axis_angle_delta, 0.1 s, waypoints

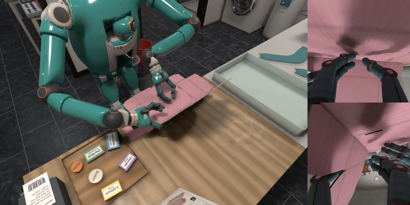R 558 -110 861, 28 86 -42, -93 35 11, 58, tips 0 -37 146, 12 38 146, -12 38 147. L 481 14 825, 76 -8 -64, 9 100 -2, 15, tips 0 17 145, 12 -15 146, -12 -16 147. Base. Camera 875 -452 1480, -49 44 -75, 68 73 -2

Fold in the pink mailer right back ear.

right position: 0.4 0.0 -0.3; rotation: -0.18 0.49 -0.85 0.4; gripper: 5.9; thumb: 0.0 -0.1 -0.1; index: 0.0 0.0 0.1; middle: 0.0 0.0 0.0
left position: 0.0 0.1 -1.0; rotation: 0.59 0.81 -0.01 1.3; gripper: 2.3; thumb: 0.0 0.0 0.0; index: 0.0 -1.6 0.5; middle: 0.0 0.0 0.0
base: 0.0 0.0 0.0
